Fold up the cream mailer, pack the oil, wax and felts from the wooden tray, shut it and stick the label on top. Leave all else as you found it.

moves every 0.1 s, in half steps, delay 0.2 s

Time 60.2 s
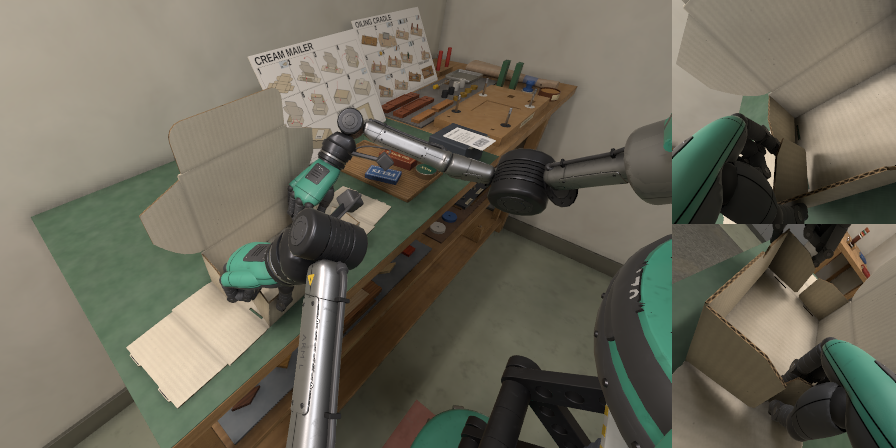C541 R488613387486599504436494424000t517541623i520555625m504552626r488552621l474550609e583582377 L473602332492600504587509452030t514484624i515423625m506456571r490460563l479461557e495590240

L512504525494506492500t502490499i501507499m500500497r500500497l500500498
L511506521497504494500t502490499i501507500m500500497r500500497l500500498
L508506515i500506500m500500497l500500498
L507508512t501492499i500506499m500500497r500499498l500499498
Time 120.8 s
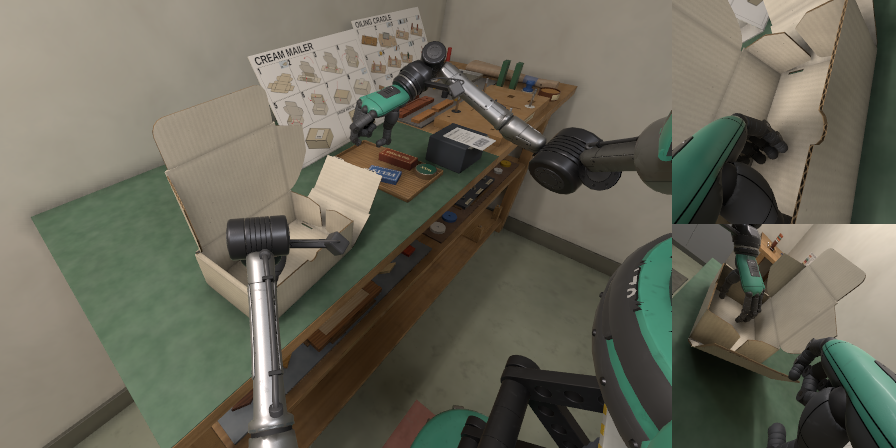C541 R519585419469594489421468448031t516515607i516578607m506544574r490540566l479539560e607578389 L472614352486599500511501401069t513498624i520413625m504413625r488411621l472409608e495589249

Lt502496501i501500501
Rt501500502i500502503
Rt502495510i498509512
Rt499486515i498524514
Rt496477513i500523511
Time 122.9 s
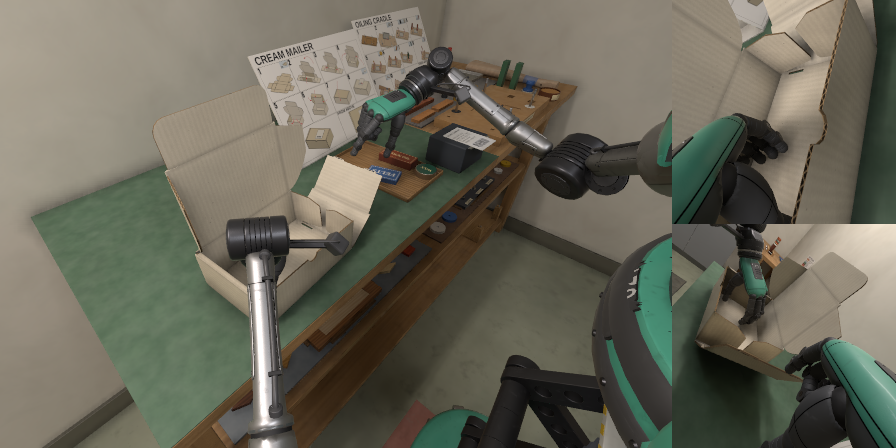C541 R521586417467594488422466448058t515496625i515594626m506544574r490540565l479539559e611580387 L472614352486599500511501401070t513498624i520413625m504412625r488411621l472409608e495589249

R501510496496500502500t500503500
R503510497t500503500i500496500
R501510499497500503500t500503500i500496500 Lt502496500
R501512499t500505500i500496500
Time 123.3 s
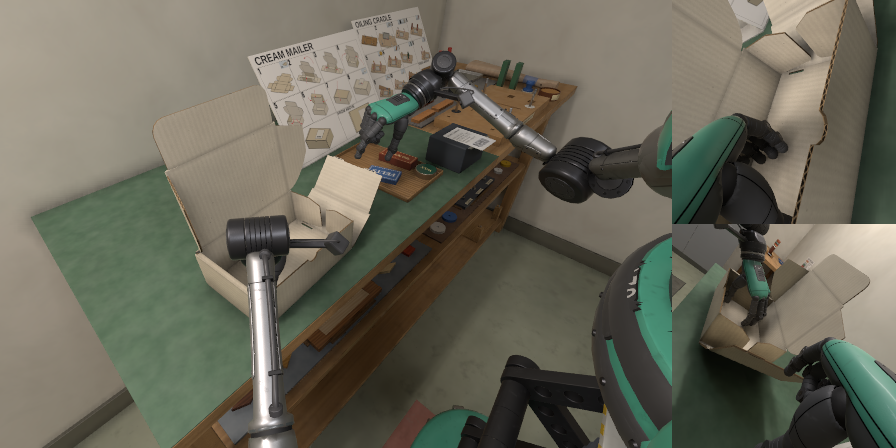C541 R522587416465593487422464449052t515500625i515591626m506544575r490540566l478539560e613582386 L472614352486599500511501401070t513498624i520413625m504412625r488411621l472409608e495589249

R501512496499500501500t500503500i500496500
R501510496t500505500i500496500 L494544495496500499500t502496501
R501510496499498501500t500508500i500495500 Lt502497501
R501510499497498503500t500501500i500497500m500500499r500500499l501500499
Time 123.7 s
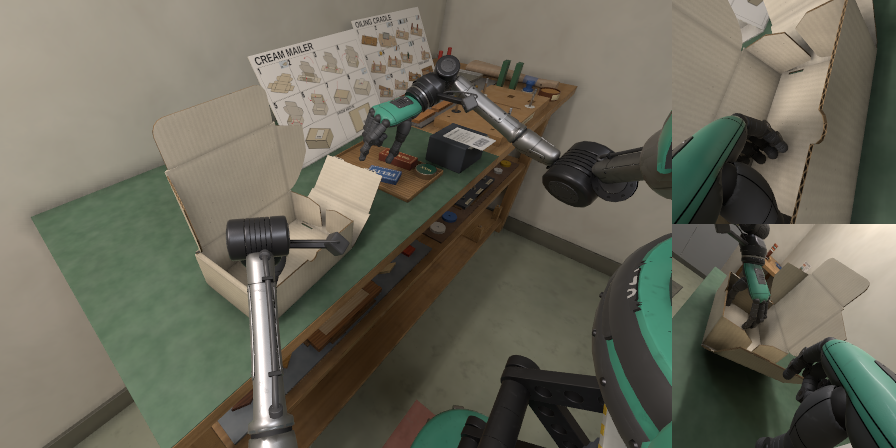C541 R524588414464592487423462449045t515505625i515586626m506544575r490540566l478539560e615583385 L472614352486599500511501401070t513497624i520413625m504412625r488411621l472409608e495589249

R503512497t500505500i500492500m500500497r500500497l501500498
R501510496497500500500t500501500i500496500m500499500r500501500l501500500
R501510496497500500500t500507500i500495500m500500501r500500501l500500501
R501512496497500503500t500500499l500500501
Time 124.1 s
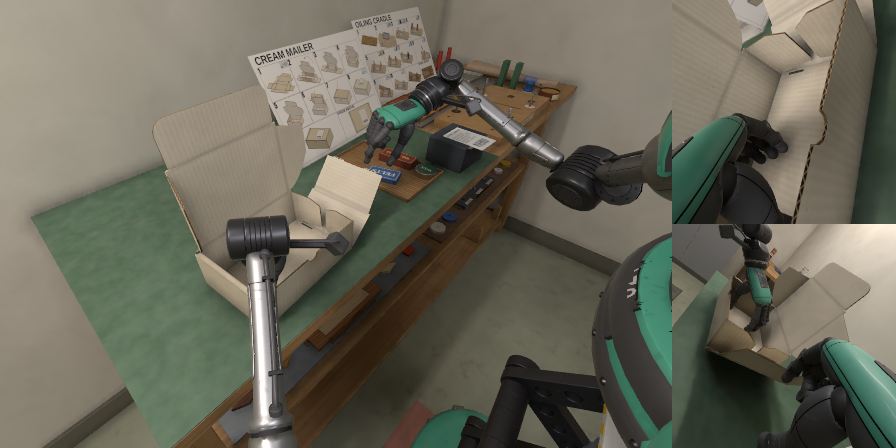C541 R525589413462591485424460449037t515510625i515580626m506544573r490540565l479539559e616585384 L472614352486599500511501401070t513498624i520414625m504412625r488411621l472409608e495589249

R501514496497500503500t500504499i500492499m500500499r500500499l500500499
R501514493t500502500i500495500m501500500r499500500l500499500
R497514492497498500500t500508500i500496500m500500501r500500501l500499500 L496544493
R493514493t500505500m500500501r500500501l500500501
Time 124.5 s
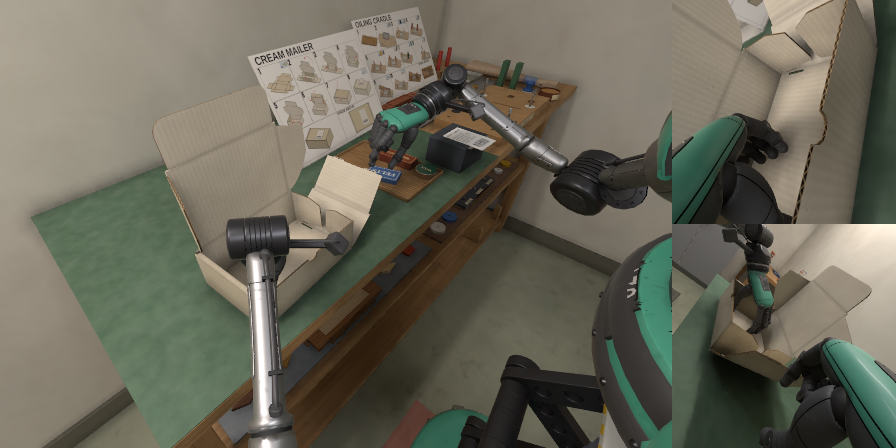C541 R527590411460590484425458449030t515514624i515574625m506543574r490540566l479539559e618586382 L472614352486599500511501401070t513498624i520414625m504412625r488411621l472409608e495589249

R493512496t500505500
Rt500504500
R494506503t500502500i500497500r500500499l500500499
Rt501506499i501492499m500500497r500500497l500500498
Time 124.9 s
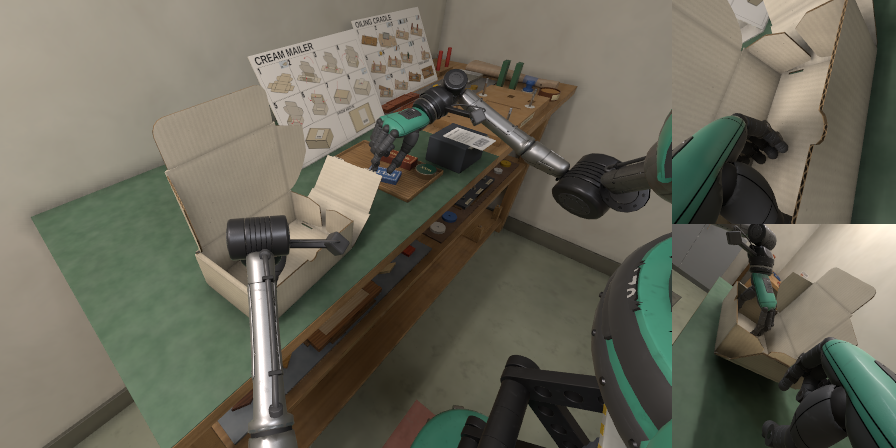C541 R527591409460590483425457449022t515520624i515570625m506543574r490540566l479539560e619587381 L472614352486599500511501401070t513498624i520413625m504412625r488411621l472409608e495589249

R493508502t500501500i500499500m500501500r500500499l501500500
R486516492497496500500i500503500m500500501r500500501
R475526480496494499500i499504500l500500501
R464528469494492497500
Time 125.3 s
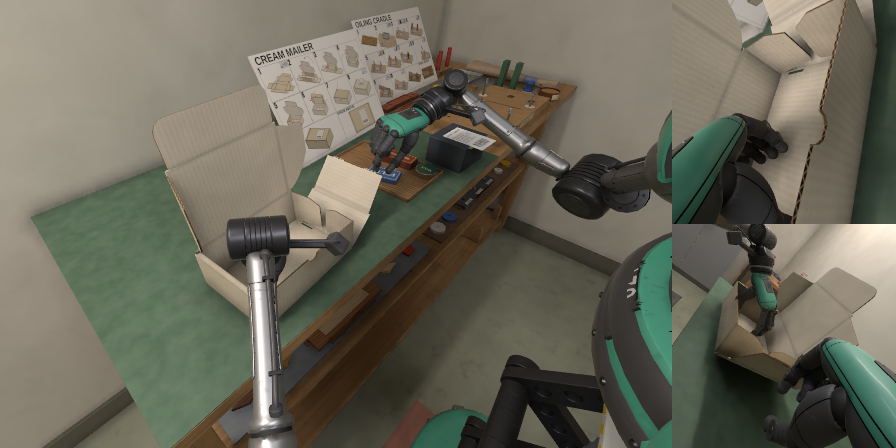C541 R527592409460590483425457449014t516525624i516565625m506543573r490540565l479539559e619587381 L472614352486599500511501401070t513498624i520413625m504412625r488411621l472409608e495589249

R458522460493490496500
R452514455491488497500
R450506454493490499500
R450500451494492500500
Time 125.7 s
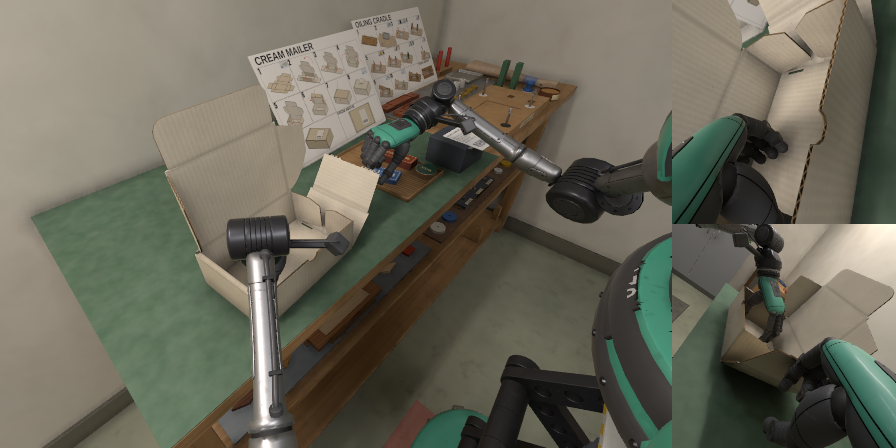C541 R521595403462590477428456447018t515523624i515569625m506543575r490540566l478539560e615589380 L472614352486599500511501401070t513498624i520413625m504412625r488411621l472409608e495589249

R453494451496496499500
R455496452500496494500
R455496455504496493500
R458502458504496493500
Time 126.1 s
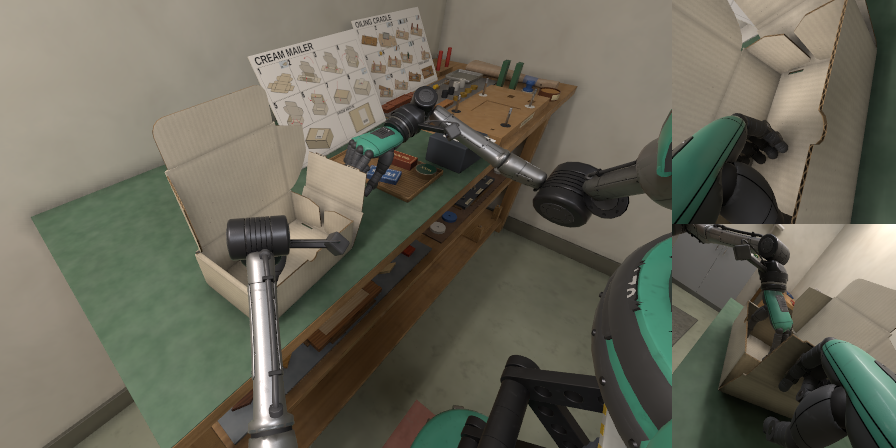C541 R512595392464589471431454444018t515523624i515569625m506543575r490540566l478539560e608590378 L472614352486599500511501401070t513498624i520413625m504412625r488411621l472409608e495589249

R462506464503496494500i500501501
R471512475496496502500i500502501
R478518482490496510500
R481526485490494507500i499509502 Lt502496500
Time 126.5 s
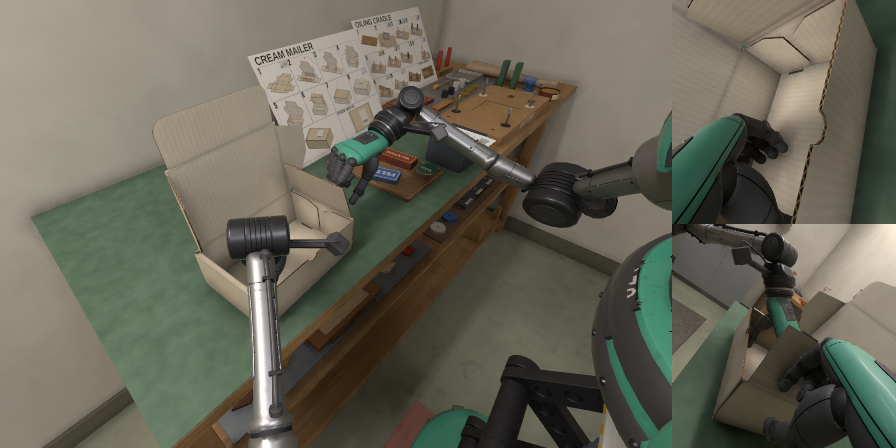C541 R505594384469591473430459441017t515523624i515567625m506543574r490540566l478539560e603590378 L472614352486599500511501401070t513498624i520413625m504412625r488411621l472409608e495589249

R481532482499492499500t500501500i499511502 Lt502495500
R478536482509490487500i499513502
R478538482521490478500t500502500i499512502
R480536489533492468500i499506501 Lt502497501
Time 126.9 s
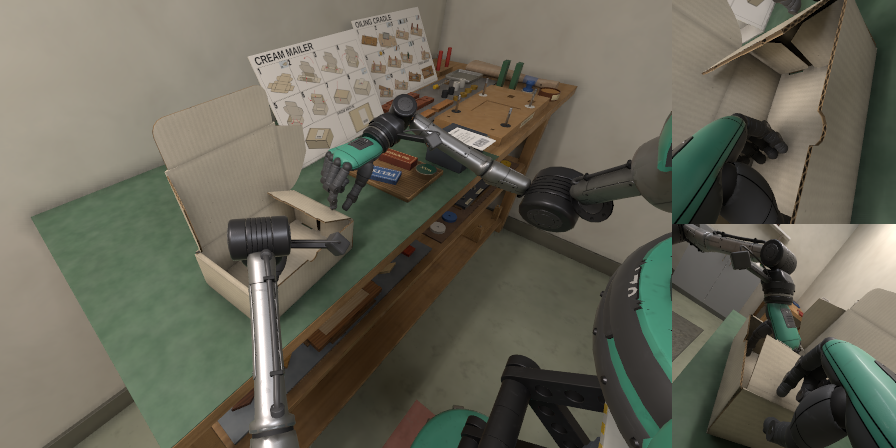C541 R502595381466588468434453441015t515524624i516563624m506543575r490540566l478539560e600591376 L472614352485599500511502401070t513498624i520413625m504412625r488411621l472409608e495589249

R481532491543494460500i499501501
R483526492547494456500i500498500
R487524493547496456500i500495500
R489524498541498462500t500501500i501494499
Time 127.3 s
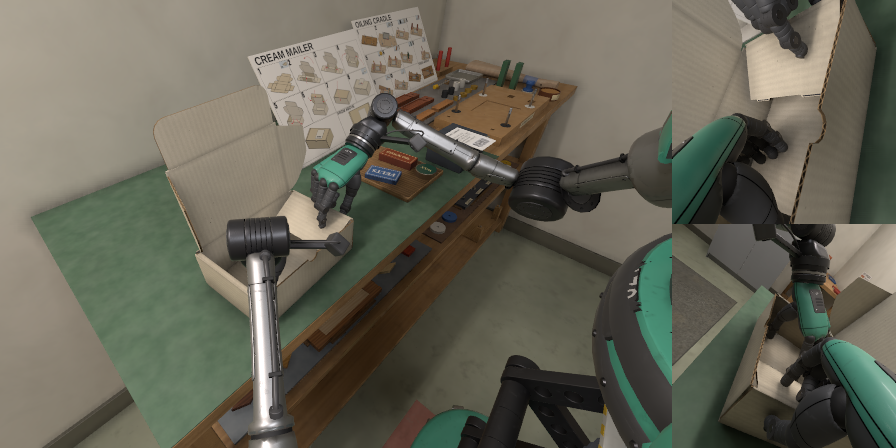C541 R499601378487598486431480430020t515525624i514577626m506543575r490540566l478539560e594586379 L472614351486599500511501401069t513497624i520413625m504412625r488411621l472409608e495589249

R490524499534498469500t500505499i501490498m500500499r500500499l501500499
R493524502521500481500t500507499i501489498m500500497r500500497l501500497
R496522502
R497518503t500507498i501494499m500500497r500500497l500500497
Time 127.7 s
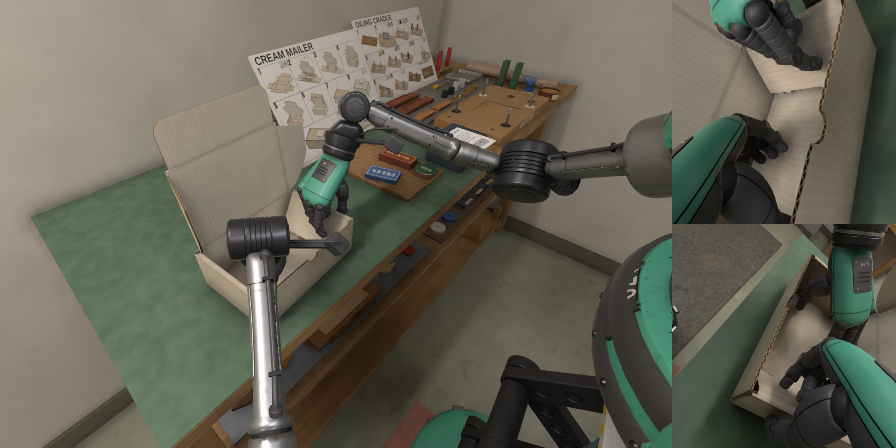C541 R499605378514598514433520429016t515527624i515571625m506543574r490540566l479539560e584579381 L472614352486599500511501401069t513497624i520413625m504412625r488411621l472409608e495589249

Rt501509498i501495499m500500497r500500497
Rt501506499i501497500m500500497r500500497l501501498
Rt501504499i500498500m500500497r500500497l501501498 Li501499500
R496510502499498501500t501502500i500499500r500501499l500500499
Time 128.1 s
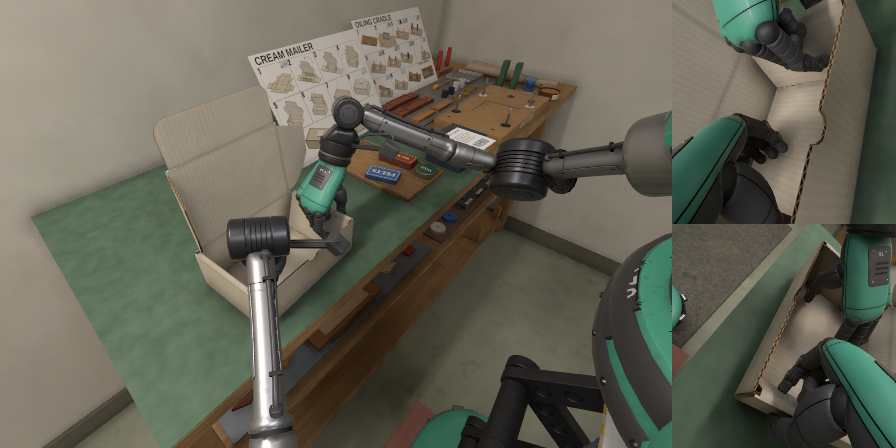C541 R499606378517597518433525430011t515529624i515566624m507543570r490540562l479539556e583578381 L472614352486599500511501401069t513497624i520413625m504412625r488411621l472409608e495589249

R494514500502494504500t500501500m500500501r500500501l500500501
R494520500503490508500t500501500i500500499l500499501
R493524502500492508500t500501500i500501500
R494524503t500503500m500500506r500500505l500500504
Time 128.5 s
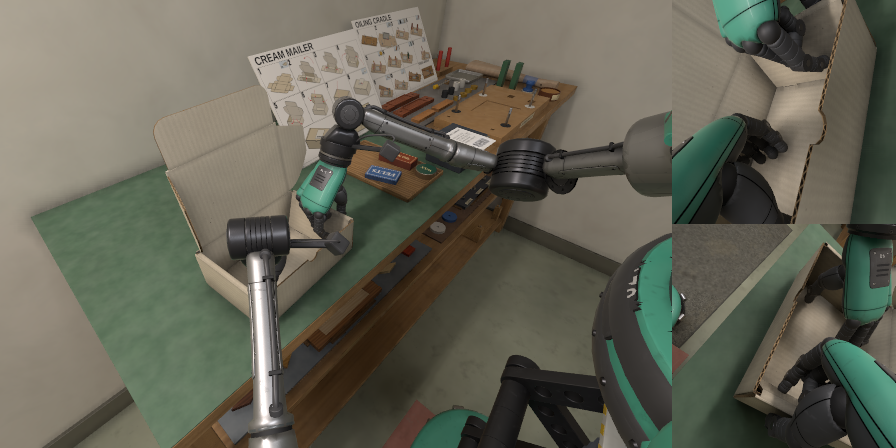C541 R499607378515597519434524429012t515528624i515566625m507543568r490540560l479540555e584579381 L472614352486599499511501401070t513497624i520413625m504412625r488411621l472409608e495589249

R496518504t501509498i501494499m500500504r500501504l500500503
R497514506501500499500t502518495i502485496m500501500r500501500l500501500
R497512506501500496500t503527490i504476492m500500497r500500497l501500497
R499510507501500496500t503531488i504472490m500500497r500500497l501501497
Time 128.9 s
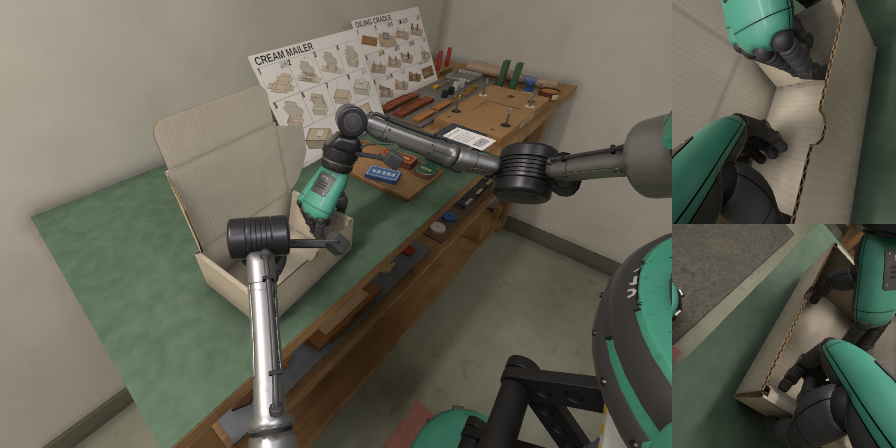C541 R499609377511597520436523427014t515526625i515567625m507543573r490540564l479539558e585580381 L472614352486599499511501401069t513497624i520413625m504412625r488411621l472409608e495589249

R497510506501500496500i504473489m500500497r499500497l501501498
R499508507503500497500t503530488i504474490m500500497l500501498
R499508507503500497500i504478491m500500497r500501498l500500498
R499506507503500497500t503529488m500500497r500501498l500500498
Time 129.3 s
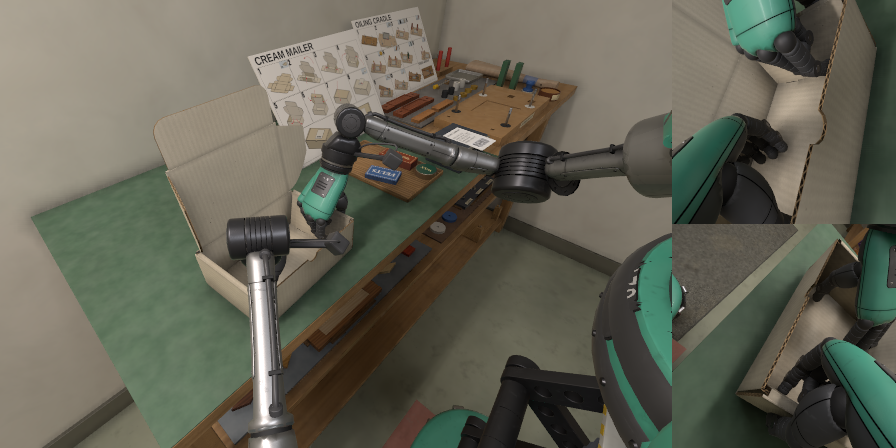C541 R499610378513597523437525427008t515530624i516562624m507543569r490541560l479540555e585579381 L472614352486599499511501401069t513497624i520412625m504412625r488411621l472409608e495589249

R497506506501502496500i503484493m500500497r500501498l500501498
R497504506500502497500t503526489i502487494m500500497
Ri502489495m500501498r500500498l500501499
hold
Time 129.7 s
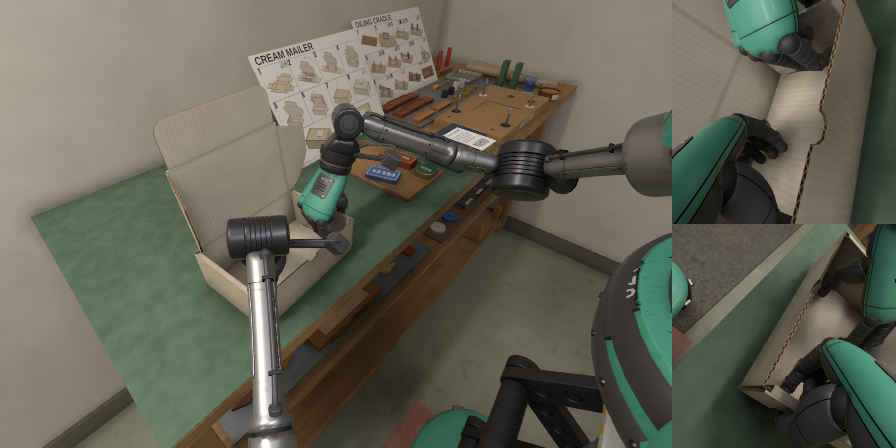C541 R500610379516595526438530428000t515534623i517553621m507544565r490544559l479541552e584579381 L472614352486599499511501401069t513497624i520413625m504412625r488411621l472409608e495589249

Rt504525489
Rm500500499
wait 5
R497506506489500509500t504520492i502492497
R499510507483502515500t503518493i501495498
R500516508483502515500t503517494i500497499
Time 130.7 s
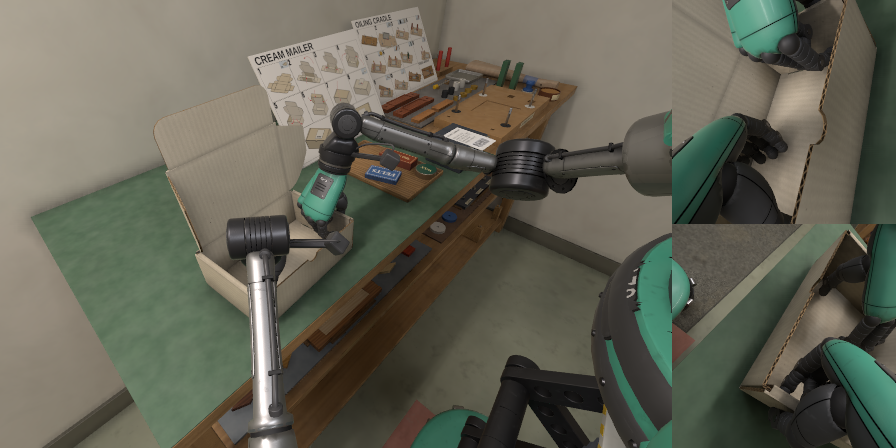C541 R500610379517595526438531428000t515535622i517554622m507545563r490545558l478542551e584578381 L472614352486599499511501401069t513497624i520413625m504412625r488411621l472409608e495589249

R502524510t503517494i499500500
R502530510489502506500t503517495i500502501
R502538510490504505500t503516495i500503501
R503542511490504505500t501516495i501498499
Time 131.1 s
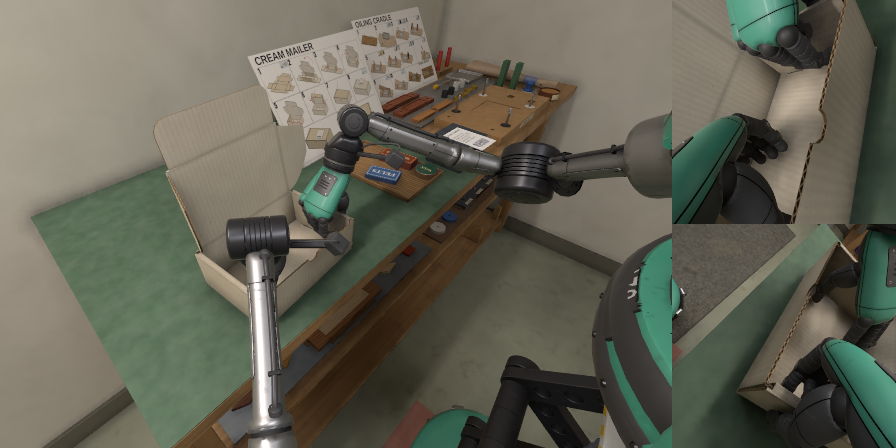C541 R499610378510597521437522426002t516532623i517552621m507546563r490545558l478542551e586580381 L472614351486599499511501401069t513496624i521412625m504412625r488411621l472409608e495589249

R503542514t501516495
R503534514i500498499
R503530514490506502500t501516495
hold
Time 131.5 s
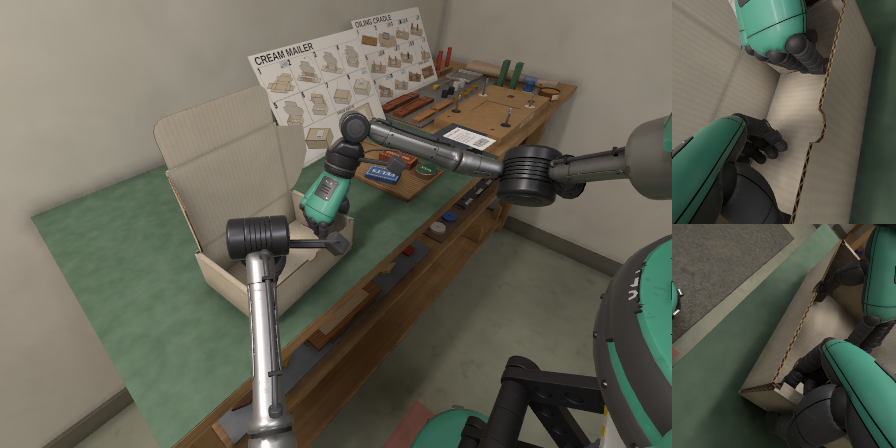C541 R499613378508598520437520425004t516530624i518552621m507545563r490545557l478542551e587581381 L472614351486599499511501401069t513496624i521411625m504412625r488411621l472409608e495589249

R495508506499500499500
hold
R495508506
Rt501514496
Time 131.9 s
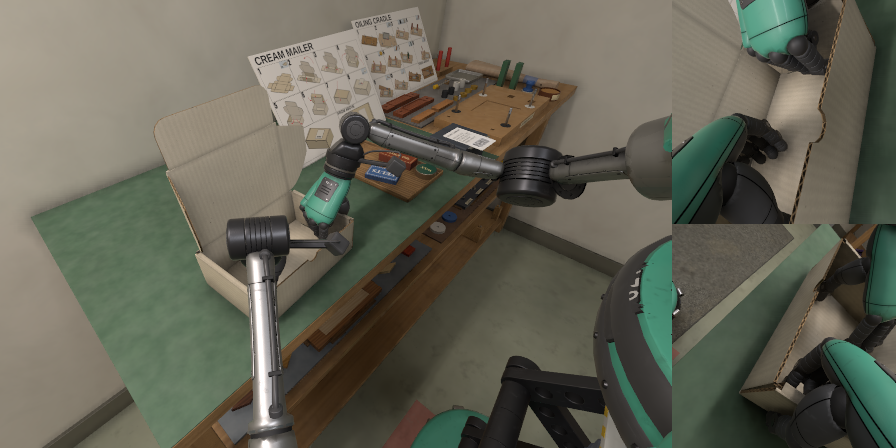C541 R499613378509597521438522425003t516531624i517552621m507545563r490545557l478542551e587581381 L472614351486599499511501401069t513496624i520411625m504412625r488411621l472409608e495589249

hold
L496544496
R497514509492504506500
R502522510486508509500
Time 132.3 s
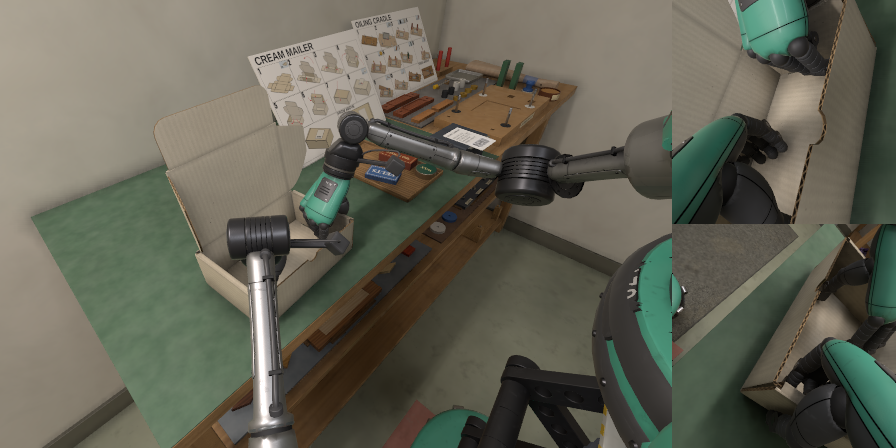C541 R499613378509597521438522425003t516531624i517552621m507545563r490545557l478542551e587581381 L472614352486599499511501401069t513497624i520412625m504412625r488411621l472409608e495589249

R503524511485508508500
hold
R503526514
hold
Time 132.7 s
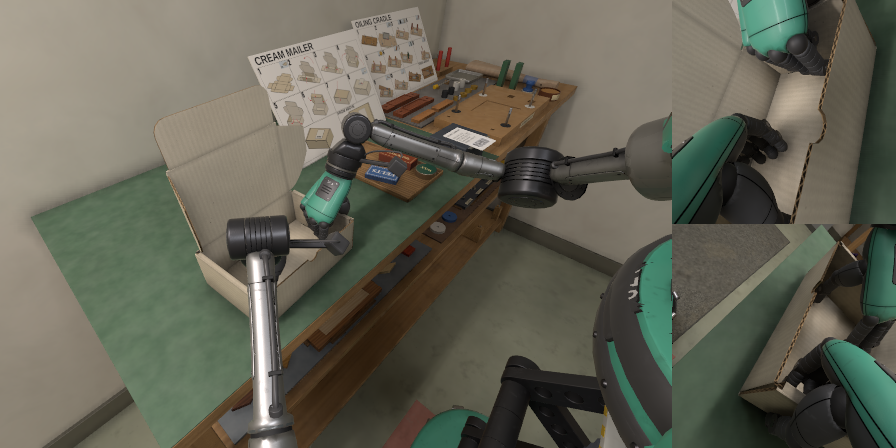C541 R499613378506598517436517425005t516529624i517552621m507545563r490545558l478542551e588582380 L472614351486599499511501401069t513496624i521412625m504412625r488411621l472409608e495589249

R503526514492506503500
hold
hold
R496508507499500499500
hold
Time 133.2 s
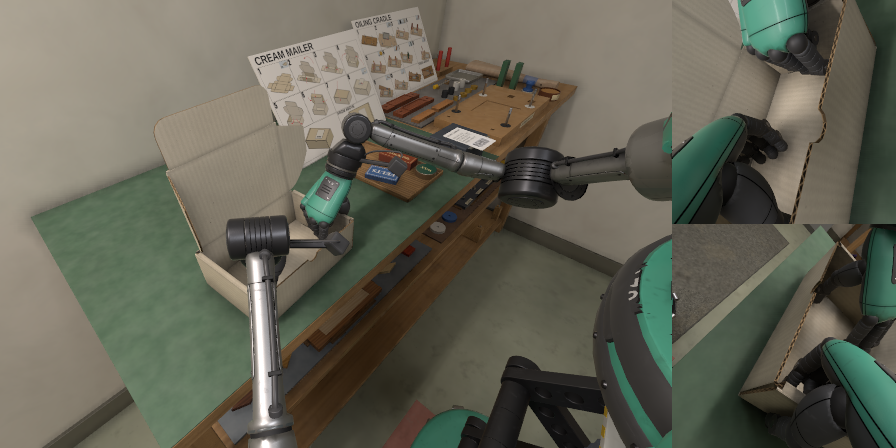C541 R499613378506598517436517425005t516529624i517552621m507545563r490545557l478542551e588582380 L472614351486599499511501401069t513496624i521411625m504412625r488411621l472409608e495589250

hold
hold
hold
R500518508490506505500
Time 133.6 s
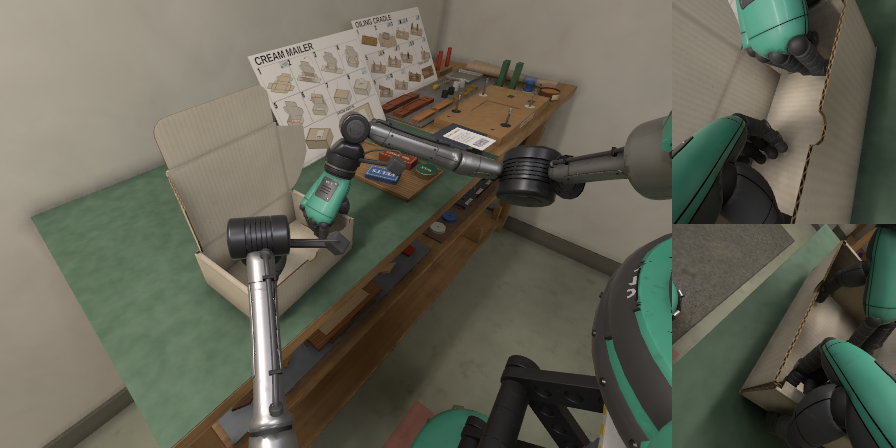C541 R499613378507598519438519424004t516530624i517552621m507545563r490545558l478542551e587581381 L472614352486599499511501401070t513497624i520413625m504412625r488411621l472409608e495589249

R503524511488508507500
R505526513
R505526513492506503500
hold
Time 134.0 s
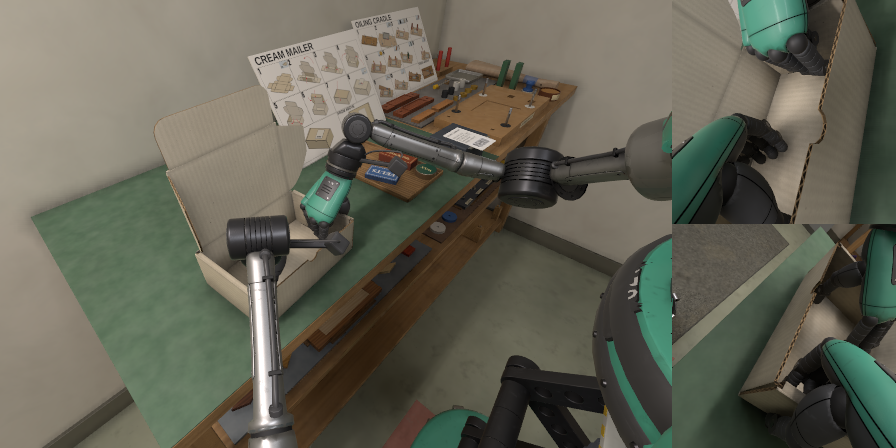C541 R499613378505599516436516425005t515528624i517552621m507545563r490545558l478542551e588582380 L472614351486599499511501401069t513496624i520412625m504412625r488411621l472409608e495589249

hold
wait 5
R502518510497506497500t501514496i500504501m500500499l500500499
R500512508503506494500t501512497i499505502r500499499
R497504506504506493500t501509498i499506502m500499502r500498501l501499501
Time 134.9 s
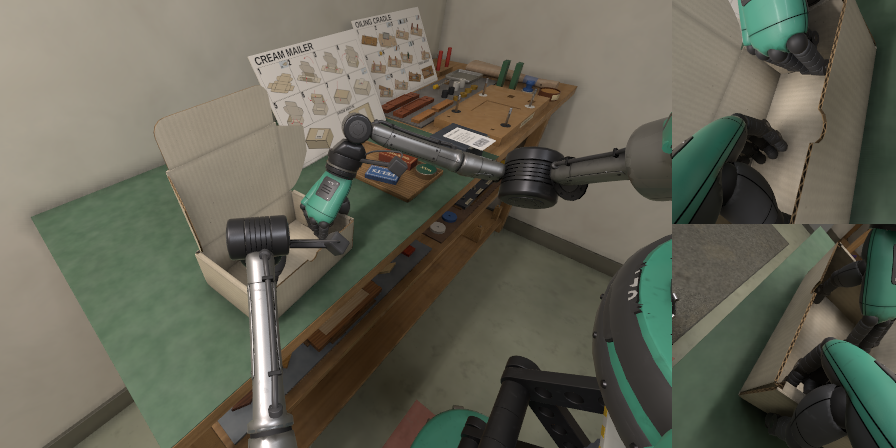C541 R499613378506598517436517425005t515529624i517552621m507545563r490545558l478542551e588582380 L472614351486599499511501401069t513496624i521412625m504412625r488411621l472409608e495589250

R497498503504504493500t500502500i498508503m499499504r500496505l501499503
R496498502503504497500t500498501i498509503m499499510r500497505l501497506
R494498503t500497501m500499506r501496506l501498506
R496492504t500497500r500497505
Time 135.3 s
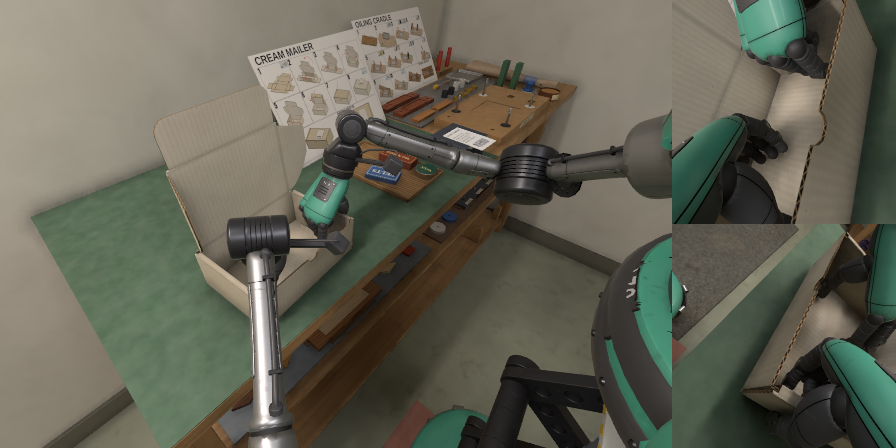C541 R500612378513597523437526427008t515530624i516561624m506544566r490543560l479541553e586581381 L472614352486599499511501401070t513498624i520413625m504412625r488411621l472409608e495589249

R496480504t500498500m500500502r500498505l500500502
R496470504496500502500t500499500r500499503l500500502
R497468506494500503500t500504500i500496500m500500503r500500501
R499480507489500509500t500506500i500494500r500500499
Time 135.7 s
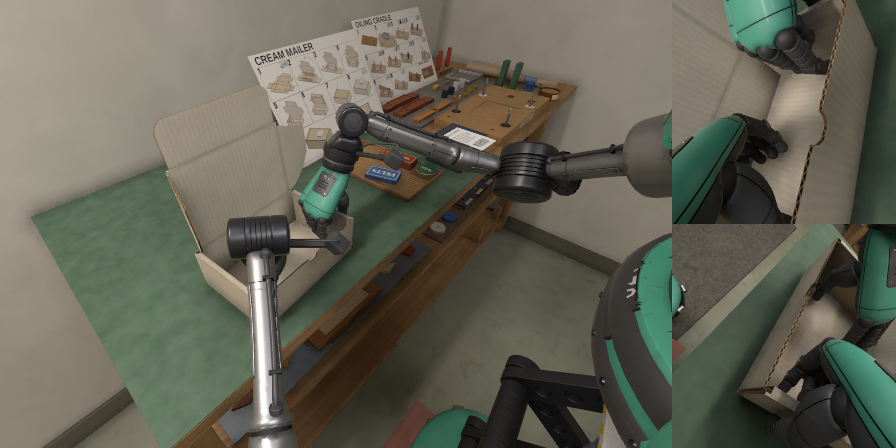C541 R500608378512597522436525428013t515527624i515566626m507543572r490540567l479539558e586580381 L472614352486599499511501401070t513498624i520413625m504412625r488411621l472409608e495589249

R499492510483502515500i501494500
Rt500501500i500497500r500500498
R497506506494500503500t500506498i501493498m500500499r500501498l500500499
Rt501511497i502489496m500500497r500500497l500500497
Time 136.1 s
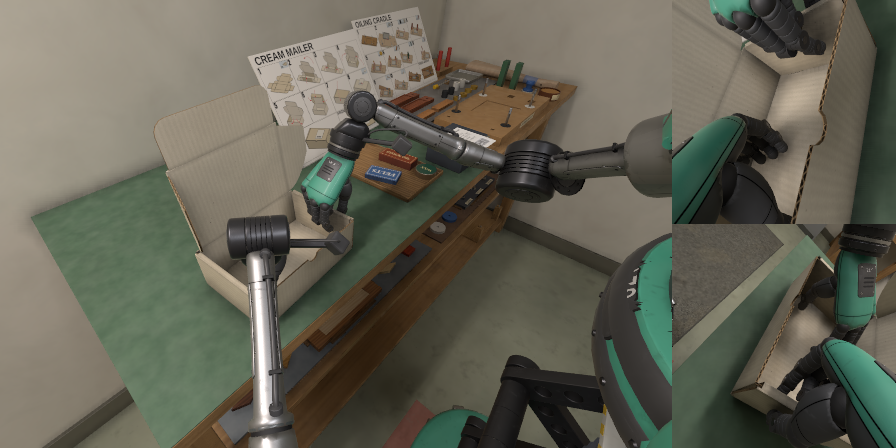C541 R500603379505599514434514426005t515532625i516560626m507544574r490540567l479539560e588580382 L472614352486599499511501401070t513497624i520413625m504412625r488411621l472409608e495589249

Rt501512497i502489496m500500497r500500497
Rt501515496i502489496m500500497r500500497l501500497
R496512502497500500500m500500497r500500497
R496520502i502489496m500500497r500500497l501501498
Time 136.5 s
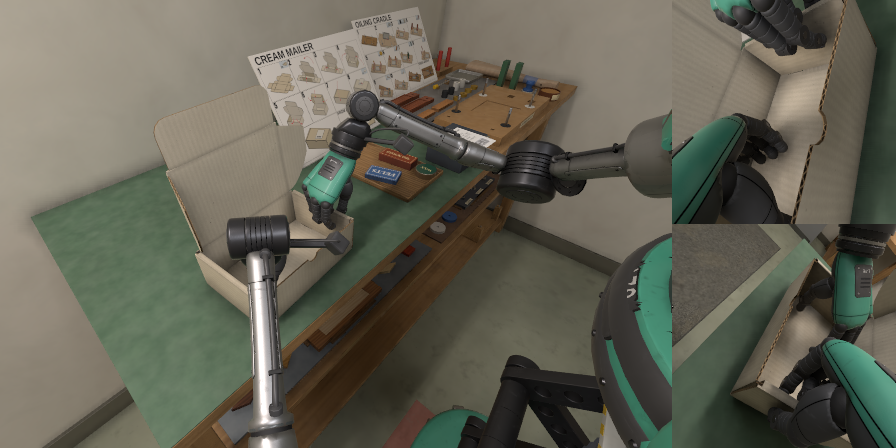C541 R500604379505599514434513426000t515535624i517555624m507545572r490540563l479539557e588580382 L472614352486599499511501401070t513497624i520413625m504412625r488411621l472409608e495589249

R496528502497500500500t502514495m500500497r500500497l500500498
R496534502497500500500m500500497r500500497l500500498
R497540503m500500497r500501497l500500498
R497546503497500500500i501492497m500500498l500501498
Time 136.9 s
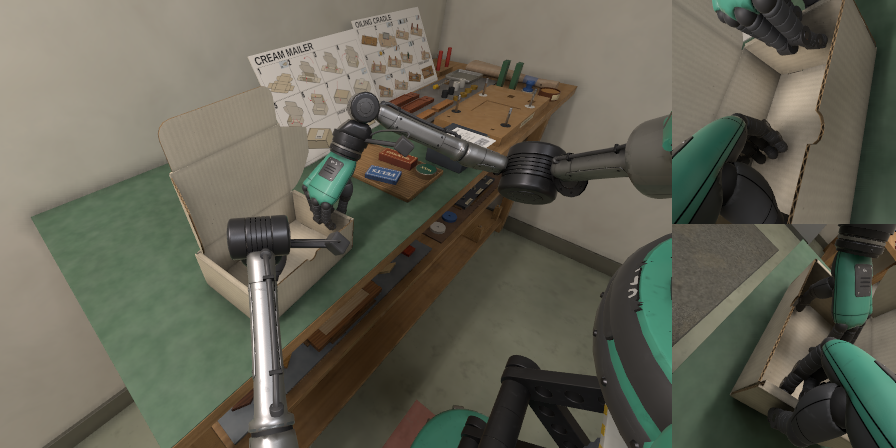C541 R500604379503599513434512426001t515534624i517553624m507546567r490540560l479540554e589581382 L472614352486599499511501401069t513497624i520412625m504412625r488411621l472409608e495589249

R499548504496500499500
R500552506496500499500i501493497m500498500r500501499l500501499
R502554507
Rr499501499l500501499
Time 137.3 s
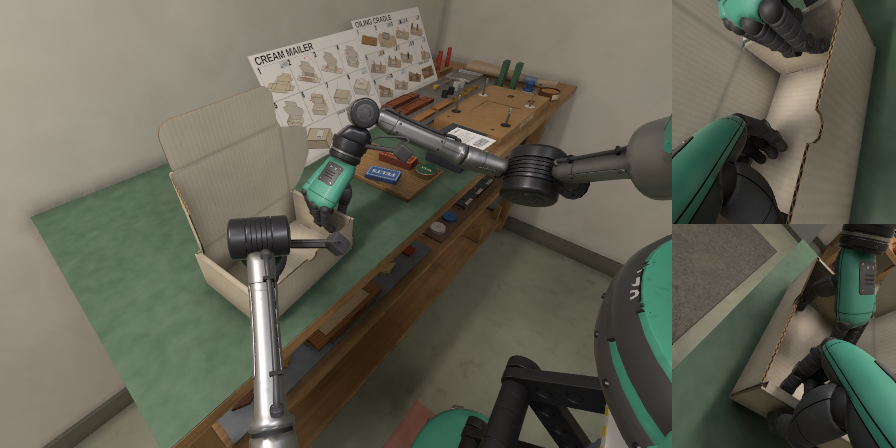C541 R499606378502599512434510426003t515530625i517549622m506547561r490541557l479541552e589581381 L472614351486599499511501401069t513496624i520411625m504412625r488411621l472409608e495589249

Rr499501499
Rt502521494
R505546510r500501499
hold
